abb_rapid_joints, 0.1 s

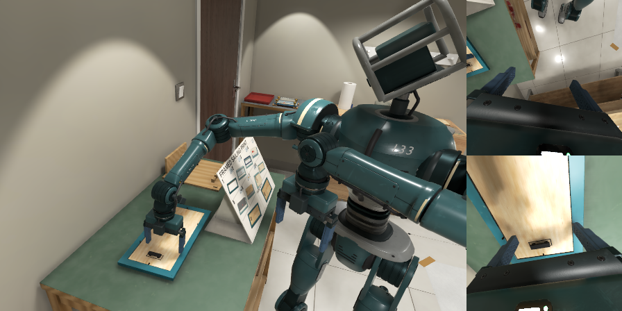R joints 70 61 -96 76 -97 63 167, 482 -433 45, 4 -3 -100, -52 85 -4, 110. L joints 101 11 -86 105 -78 93 -86, 351 -31 310, 0 0 -100, 0 100 0, 110. Torso joints 486. Base. Camera 818 204 744, -63 -63 -45, -73 68 6
T_ROB_R: MoveAbsJ [70.0,60.6,-95.9,76.4,-96.9,63.4,167.1], vmax, fine, tool0;
T_ROB_R: g_MoveTo 110.0;
T_ROB_L: MoveAbsJ [100.7,11.2,-86.3,104.6,-78.4,92.8,-86.0], vmax, fine, tool0;
T_ROB_L: g_MoveTo 110.0;
Set_torso [485.7];
Set_base [0.0,0.0,0.0];

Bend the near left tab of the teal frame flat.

T_ROB_R: MoveAbsJ [69.8,60.3,-95.9,75.9,-96.8,63.2,166.9], vmax, fine, tool0;
Set_base [-0.1,-0.1,0.0];
